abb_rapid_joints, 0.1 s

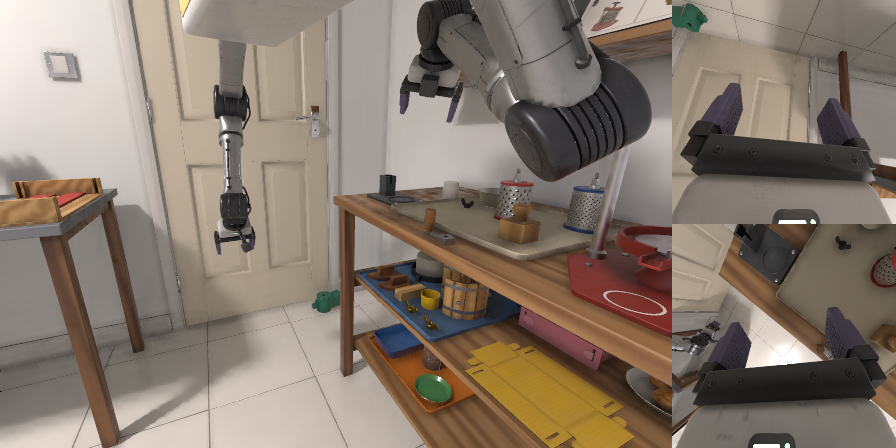R joints 26 21 -51 134 28 -92 38, 374 -5 1003, 40 47 -79, 57 -80 -19, 93. L joints 13 55 -112 88 -3 -60 7, 40 474 595, 7 47 -88, -99 14 0, 94. Torso joints 416. Base. Camera -192 -506 953, 52 81 -29, 84 -54 0
T_ROB_R: MoveAbsJ [26.4,21.2,-51.4,134.4,28.1,-91.7,38.1], vmax, fine, tool0;
T_ROB_R: g_MoveTo 93.4;
T_ROB_L: MoveAbsJ [13.1,55.4,-111.5,87.5,-2.9,-59.7,7.5], vmax, fine, tool0;
T_ROB_L: g_MoveTo 94.0;
Set_torso [415.5];
Set_base [0.0,0.0,0.0];

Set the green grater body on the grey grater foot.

T_ROB_R: MoveAbsJ [26.4,21.2,-51.4,134.3,28.0,-91.6,38.1], vmax, fine, tool0;
T_ROB_L: MoveAbsJ [10.9,54.2,-111.9,84.2,-6.0,-57.6,9.0], vmax, fine, tool0;
Set_base [-0.1,-0.1,0.0];
